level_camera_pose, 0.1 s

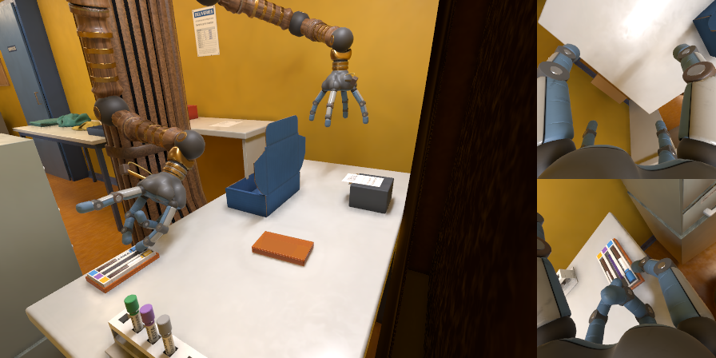R -338 361 551, -40 67 -63, 35 74 56, 106, tips 0 -151 152, 26 0 180, 0 -26 114, -25 0 179. L 270 176 1093, 0 100 0, -52 0 -85, 195, tips 0 110 179, 110 0 179, 0 -110 179, -110 0 179. Base. Camera 401, -1 36 93, 100 4 0
R416590388460567437535574556106t500500500i500500500m500500500r500500500 L568544523500600500448500415195t500500500i500500500m500500500r500500500 B500500500

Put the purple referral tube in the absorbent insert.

R416587388i499500499m500501500
